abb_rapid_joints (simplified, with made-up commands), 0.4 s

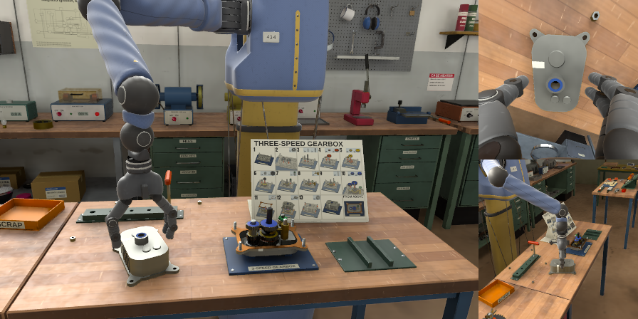R joints 93 45 -124 81 -58 6 11, 825 -460 75, 0 0 -100, -43 90 0, 110, tips 0 -67 177, 15 66 178, -15 65 178. Torso joints 915. Base. Camera 1659 -273 552, -95 6 -31, 6 100 2
MoveAbsJ [92.6,45.4,-124.4,81.1,-58.0,6.0,11.3], v10, fine, tool0;
g_MoveTo 110.2;
Set_thumb [0.0,-67.3,176.8];
Set_index [15.2,65.7,178.4];
Set_middle [-15.2,65.0,178.4];
Set_torso [915.0];
Set_base [0.0,0.0,0.0];

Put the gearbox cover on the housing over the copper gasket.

MoveAbsJ [89.9,44.6,-124.1,79.0,-56.3,5.9,10.5], v80, fine, tool0;
g_MoveTo 110.9;
Set_thumb [0.0,-66.8,176.9];
Set_index [15.2,66.2,178.4];
Set_middle [-15.2,65.4,178.4];
